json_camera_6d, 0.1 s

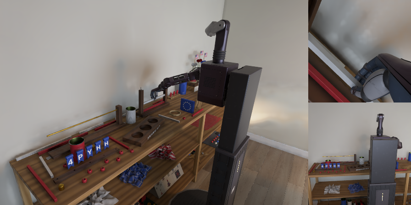R -5 -34 1693, -15 90 42, -82 -34 45, 7, tips 12 29 104, 17 50 105, 4 49 105, -11 48 102, -23 46 92. Base. Camera 701, 3 -93 -37
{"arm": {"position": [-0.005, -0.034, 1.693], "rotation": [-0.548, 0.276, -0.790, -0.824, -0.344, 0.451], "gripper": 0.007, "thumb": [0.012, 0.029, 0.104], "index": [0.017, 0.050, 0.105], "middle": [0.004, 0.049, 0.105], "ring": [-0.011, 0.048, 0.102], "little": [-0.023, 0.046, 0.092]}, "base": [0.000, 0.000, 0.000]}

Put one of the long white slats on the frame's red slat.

{"arm": {"position": [-0.006, -0.011, 1.702], "rotation": [-0.548, 0.279, -0.788, -0.823, -0.346, 0.450], "gripper": 0.000, "thumb": [0.014, 0.044, 0.099], "index": [0.017, 0.042, 0.102], "middle": [0.004, 0.046, 0.104], "ring": [-0.010, 0.047, 0.101], "little": [-0.023, 0.046, 0.092]}, "base": [0.000, 0.000, 0.000]}
